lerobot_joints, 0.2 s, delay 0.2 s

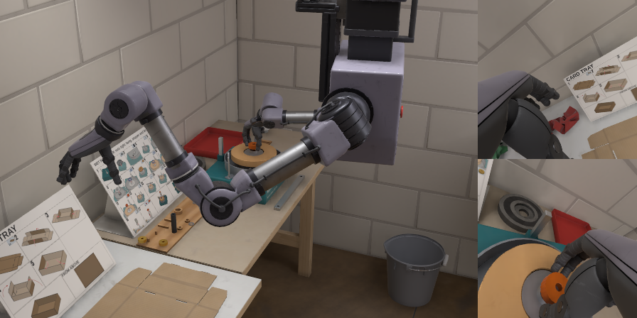R joints -6 46 91 18 -60 51, 442 -605 172, -1 -1 -100, 75 -66 -1, 45, tips 15 17 125, 23 76 126, 5 77 125, -11 39 62, -27 38 57. L joints 54 27 96 28 -112 3, 593 425 527, 0 0 -100, -100 0 0, 96, tips 15 12 123, 26 -105 124, 5 -106 125, -16 -106 122, -40 -102 103. Torso joints 663. Base. Camera -55 1637 1202, 22 -88 -43, -97 -23 -1
{"right_j1.pos": -5.6, "right_j2.pos": 46.5, "right_j3.pos": 90.8, "right_j4.pos": 18.2, "right_j5.pos": -59.6, "right_j6.pos": 50.7, "right_grip.pos": 47, "right_thumb_x.pos": 14.7, "right_thumb_y.pos": 16.6, "right_thumb_z.pos": 124.6, "right_index_x.pos": 23.1, "right_index_y.pos": 76.1, "right_index_z.pos": 125.6, "right_middle_x.pos": 5.0, "right_middle_y.pos": 76.6, "right_middle_z.pos": 125.4, "right_ring_x.pos": -11.3, "right_ring_y.pos": 39.4, "right_ring_z.pos": 62.1, "right_little_x.pos": -27.1, "right_little_y.pos": 37.7, "right_little_z.pos": 56.6, "left_j1.pos": 53.6, "left_j2.pos": 27.1, "left_j3.pos": 96.4, "left_j4.pos": 28.2, "left_j5.pos": -112.3, "left_j6.pos": 3.2, "left_grip.pos": 100, "left_thumb_x.pos": 15.0, "left_thumb_y.pos": 12.0, "left_thumb_z.pos": 123.1, "left_index_x.pos": 25.9, "left_index_y.pos": -105.4, "left_index_z.pos": 124.4, "left_middle_x.pos": 5.0, "left_middle_y.pos": -106.2, "left_middle_z.pos": 125.3, "left_ring_x.pos": -16.1, "left_ring_y.pos": -106.3, "left_ring_z.pos": 121.7, "left_little_x.pos": -39.7, "left_little_y.pos": -102.0, "left_little_z.pos": 103.2, "t1.pos": 663.1, "forward.pos": 0.0, "left.pos": 0.0, "turn_left.pos": 0.0}

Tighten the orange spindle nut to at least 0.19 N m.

{"right_j1.pos": -8.7, "right_j2.pos": 58.5, "right_j3.pos": 86.6, "right_j4.pos": 61.5, "right_j5.pos": -43.0, "right_j6.pos": -4.3, "right_grip.pos": 46, "right_thumb_x.pos": 15.3, "right_thumb_y.pos": 17.1, "right_thumb_z.pos": 124.6, "right_index_x.pos": 22.9, "right_index_y.pos": 76.4, "right_index_z.pos": 125.6, "right_middle_x.pos": 5.0, "right_middle_y.pos": 76.4, "right_middle_z.pos": 125.4, "right_ring_x.pos": -11.3, "right_ring_y.pos": 40.4, "right_ring_z.pos": 66.0, "right_little_x.pos": -27.1, "right_little_y.pos": 37.8, "right_little_z.pos": 59.0, "left_j1.pos": 53.7, "left_j2.pos": 27.0, "left_j3.pos": 96.4, "left_j4.pos": 28.0, "left_j5.pos": -112.3, "left_j6.pos": 3.1, "left_grip.pos": 100, "left_thumb_x.pos": 15.0, "left_thumb_y.pos": 12.0, "left_thumb_z.pos": 123.1, "left_index_x.pos": 25.9, "left_index_y.pos": -105.4, "left_index_z.pos": 124.4, "left_middle_x.pos": 5.0, "left_middle_y.pos": -106.2, "left_middle_z.pos": 125.3, "left_ring_x.pos": -16.1, "left_ring_y.pos": -106.3, "left_ring_z.pos": 121.7, "left_little_x.pos": -39.7, "left_little_y.pos": -102.0, "left_little_z.pos": 103.2, "t1.pos": 663.1, "forward.pos": 0.0, "left.pos": -0.1, "turn_left.pos": 0.0}
